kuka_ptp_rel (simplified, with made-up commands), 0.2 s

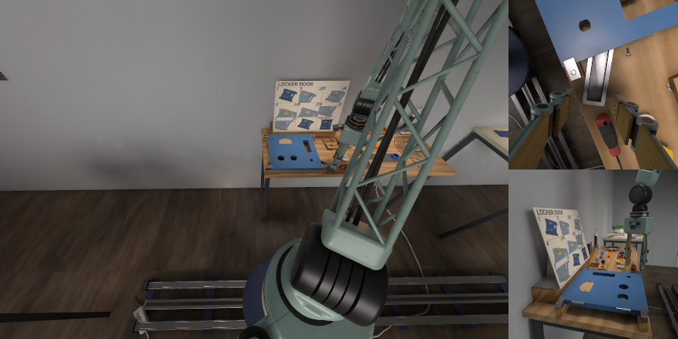R joints 55 40 121 0 19 -89, 398 -529 79, 0 0 -100, 57 -82 0, 66. Torso joints 149. Base. Camera 47 174 774, 56 -30 -77, -47 -88 0

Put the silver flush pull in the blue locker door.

PTP_REL {A1 0.01, A2 1.54, A3 0.03, A4 -0.02, A5 -1.62, A6 0.02}
